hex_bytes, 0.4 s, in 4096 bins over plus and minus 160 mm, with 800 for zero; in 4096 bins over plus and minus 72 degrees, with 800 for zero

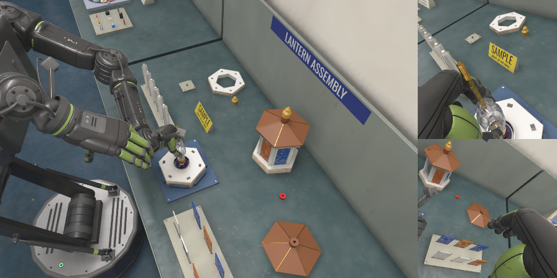R -184 530 362, 0 100 0, 100 0 10, 96, tips 15 -12 123, 21 106 124, 4 106 125, -13 107 122, -28 104 102. L -98 837 600, 35 93 3, 7 0 -100, 32, tips 15 -24 125, 24 -71 126, 6 -71 125, -10 -40 66, -21 -39 60. Base. Camera 1731, 0 80 61, 100 0 0

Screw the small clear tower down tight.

7FF8008008008008000008008008008008008008008008008008008008008008007FA7F18036E07FDAD6DE684C5EA7187DC90979E7F39077918017FF7CE8077F37D2800800800
